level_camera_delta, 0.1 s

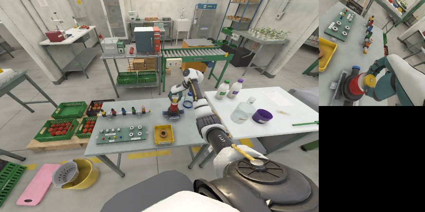R 114 538 578, 0 100 0, -98 0 19, 27, tips 15 25 125, 24 66 126, 7 68 126, -10 40 66, -21 39 60. Base. Head -22 46. Camera 685, 0 72 69, 100 0 0

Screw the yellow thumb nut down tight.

R500500500500511500485t501517496i499493498m499493498r500500499l500501499 B500500500
